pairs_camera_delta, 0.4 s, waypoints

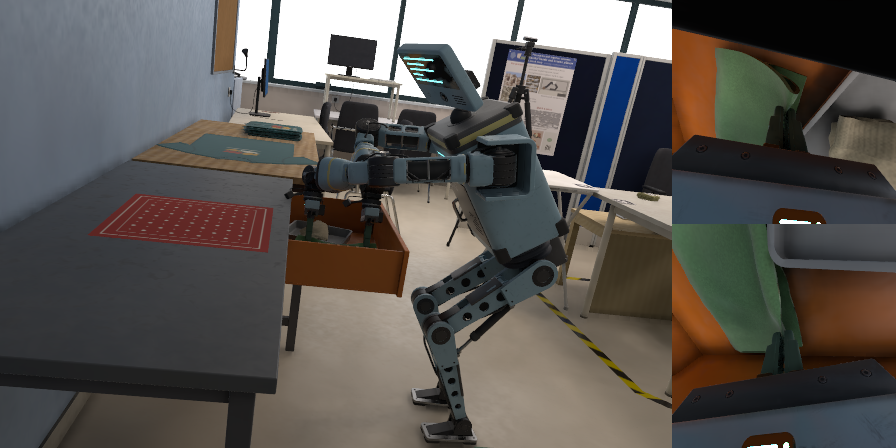R 105 67 1895, -12 99 -5, -8 4 100, 4. L -94 43 1878, -11 99 -3, -7 2 100, 4. Base. Camera 618, 13 -95 -27

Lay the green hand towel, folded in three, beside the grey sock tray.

R: position x=+0 y=+0 z=+1 grip=+16 | L: position x=+0 y=+0 z=+0 grip=+16
